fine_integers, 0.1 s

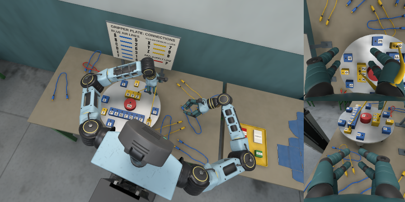R 438 -129 1003, -32 70 -64, 91 42 0, 18, tips 19 -17 131, 19 17 131, -19 17 131, -19 -17 131. L 487 99 1032, 13 -21 -97, -99 -13 -10, 72, tips 19 44 131, 19 -44 131, -19 -44 131, -19 44 131. Base. Camera -13 -27 1939, 41 11 -91, 39 -92 7
43796,-12919,100347,-12597,-19672,-5859,1756,1881,-1713,13096,1857,1663,13123,-1857,1700,13082,-1857,-1681,13122,48660,9853,103167,22813,-20140,3620,7162,1864,4401,13118,1857,-4381,13113,-1857,-4379,13121,-1857,4422,13113,0,0,0

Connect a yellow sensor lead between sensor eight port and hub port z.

43797,-12974,100334,-12591,-19670,-5871,1759,1883,-1749,13107,1857,1658,13127,-1857,1744,13133,-1857,-1715,13127,48349,10003,106905,22764,-19810,2933,7240,1863,4404,13104,1857,-4415,13111,-1857,-4414,13120,-1857,4471,13068,21,-12,3
